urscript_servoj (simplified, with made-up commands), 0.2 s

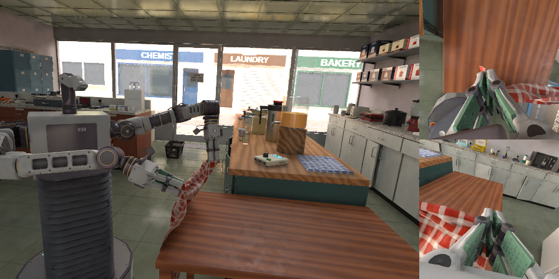R joints 85 9 -80 70 -113 29 20, 747 227 967, 56 74 -36, 78 -62 -6, 3. L joints 4 103 9 101 105 -83 88, 526 529 973, 29 -5 -96, 92 -26 29, 3. Torso joints 158. Camera 1437 -129 1295, -80 56 -21, 56 83 5
right: servoj([1.4891, 0.1494, -1.3966, 1.2265, -1.9726, 0.5117, 0.3454])
right: rq_move(249)
left: servoj([0.0643, 1.8047, 0.1606, 1.7675, 1.8257, -1.4440, 1.5272])
left: rq_move(249)
set_torso([0.158])

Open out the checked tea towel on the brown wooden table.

right: servoj([1.4447, 0.1027, -1.4109, 1.1507, -1.9813, 0.4533, 0.3088])
right: rq_move(255)
left: servoj([-0.1161, 1.8747, 0.2096, 1.6942, 1.8602, -1.3600, 1.4576])
left: rq_move(254)
